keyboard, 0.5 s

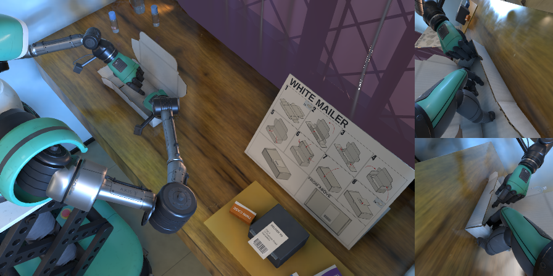R -153 1166 853, 22 96 19, -65 0 76, 4, tips 15 33 123, 17 52 122, 6 51 68, -10 43 56, -22 41 52. L -253 1168 982, 25 94 23, -70 2 71, 45, tips 13 -6 124, 15 -89 125, 6 -44 74, -10 -40 66, -21 -39 59. Base. Camera 1185, 0 84 55, 100 0 0

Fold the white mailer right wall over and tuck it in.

R> f4 x4 thumb -3 -16 13 index -4 14 13 ring 0 0 -1 little -1 1 -1 L> z11 thumb -2 2 -1 index 0 -3 0
